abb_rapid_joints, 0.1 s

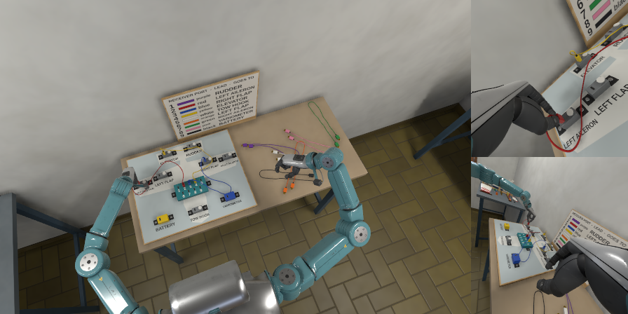R joints 82 79 -39 90 120 -85 -19, 471 -389 243, -3 31 -95, 75 63 18, 15, tips 15 26 125, 15 68 126, 6 44 74. L joints 106 30 -97 66 71 -58 42, 714 217 79, 0 0 -100, -100 0 0, 0, tips 16 -39 123, 16 -54 124, 6 -44 74. Torso joints 226. Base. Camera 96 -78 1356, 41 -13 -90, -33 -94 -2
T_ROB_R: MoveAbsJ [82.4,78.9,-39.0,90.4,119.8,-84.9,-19.1], vmax, fine, tool0;
T_ROB_R: g_MoveTo 14.7;
T_ROB_R: Set_thumb [15.0,26.2,124.6];
T_ROB_R: Set_index [15.3,67.8,125.7];
T_ROB_R: Set_middle [6.5,43.9,74.5];
T_ROB_L: MoveAbsJ [106.1,30.3,-96.7,65.6,71.5,-58.4,42.3], vmax, fine, tool0;
T_ROB_L: g_MoveTo 0.0;
T_ROB_L: Set_thumb [15.8,-38.8,123.1];
T_ROB_L: Set_index [16.5,-54.2,124.0];
T_ROB_L: Set_middle [6.2,-43.5,73.6];
Set_torso [226.2];
Set_base [0.0,0.0,0.0];

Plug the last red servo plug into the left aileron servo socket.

T_ROB_R: MoveAbsJ [82.4,78.7,-39.0,90.3,119.7,-85.0,-19.1], vmax, fine, tool0;
T_ROB_R: g_MoveTo 14.3;
T_ROB_R: Set_thumb [15.0,26.3,124.6];
T_ROB_R: Set_index [15.3,67.5,125.7];
T_ROB_R: Set_middle [6.5,44.0,74.7];
T_ROB_L: MoveAbsJ [105.6,30.1,-96.8,65.2,71.3,-58.0,42.3], vmax, fine, tool0;
T_ROB_L: Set_thumb [15.8,-43.0,122.0];
T_ROB_L: Set_index [17.0,-50.1,122.9];
T_ROB_L: Set_middle [6.2,-43.6,70.9];
